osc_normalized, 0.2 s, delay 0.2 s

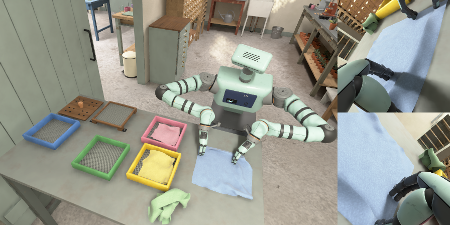R 517 -140 13, 1 0 -100, 100 9 1, 44, tips 13 10 104, 18 67 106, 4 67 105. L 494 59 11, 2 -1 -100, -86 50 -2, 81, tips 13 11 103, 18 -89 104, 4 -89 105. Base. Camera 1267 -119 858, -74 -22 -63, -32 94 4

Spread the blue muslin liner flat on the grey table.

[0.000, 0.000, 0.000, 0.000, 0.000, 0.000, -0.09, 0.000, 0.001, 0.006, 0.000, 0.000, 0.000, 0.000, 0.000, 0.000, 0.004, 0.002, 0.046, -0.006, 0.018, -0.001, -0.99, 0.000, 0.000, 0.000, 0.000, 0.000, 0.000, 0.000, 0.000, 0.000, 0.000, 0.000, 0.000]
